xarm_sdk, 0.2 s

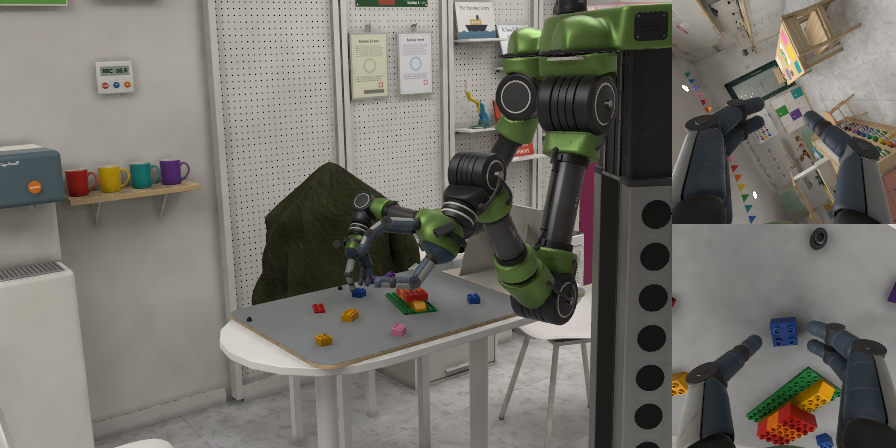R 524 -483 781, 0 0 -100, -50 -87 0, 50, tips 0 -33 145, 12 33 147, -12 33 147. L 491 550 1113, 91 28 -29, -39 38 -84, 43, tips 0 30 145, 12 -29 146, -12 -29 146. Base. Camera 512 1730 1422, 3 -98 -20, -100 -2 -4
right.set_servo_cartesian([524.1, -482.5, 781.3, 179.9, 0.0, -29.9])
right.set_gripper_position(334)
right.move_thumb(0.0, -33.3, 145.4)
right.move_index(11.5, 33.3, 146.5)
right.move_middle(-11.5, 33.3, 146.5)
left.set_servo_cartesian([490.5, 549.6, 1112.8, -109.2, 27.3, -82.0])
left.set_gripper_position(288)
left.move_thumb(0.0, 30.5, 145.3)
left.move_index(11.5, -29.4, 146.3)
left.move_middle(-11.5, -29.4, 146.3)
base.move(0.0, 0.0, 0.0)

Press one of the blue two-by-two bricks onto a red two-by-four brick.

right.set_servo_cartesian([524.1, -482.2, 769.1, 179.9, -0.1, -29.9])
right.set_gripper_position(267)
right.move_thumb(0.0, -28.5, 144.5)
right.move_index(11.5, 28.9, 146.0)
right.move_middle(-11.5, 28.9, 146.0)
left.set_servo_cartesian([490.5, 549.5, 1112.9, -109.3, 27.2, -82.0])
left.set_gripper_position(290)
left.move_thumb(0.0, 30.2, 145.5)
left.move_index(11.5, -29.7, 146.3)
left.move_middle(-11.5, -29.7, 146.3)
